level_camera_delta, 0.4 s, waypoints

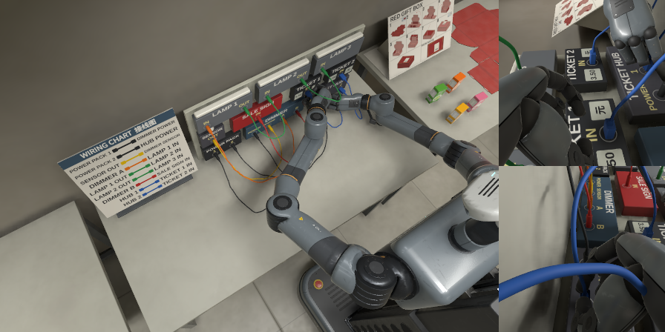R 360 1241 907, -46 54 70, -89 -24 -39, 0, tips 16 34 107, 25 54 107, 6 44 72, -13 40 65. L 240 1091 822, -38 55 74, -79 22 -57, 15, tips 18 -25 108, 26 -68 109, 6 -44 75, -13 -40 67. Base. Camera 1279, 0 90 43, 100 0 0

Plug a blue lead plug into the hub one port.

R495497503500500500500t502509497i499494498m500500495r500500495 L499500499500500500501t500500500i500500500m500500500r500500500 B500500499
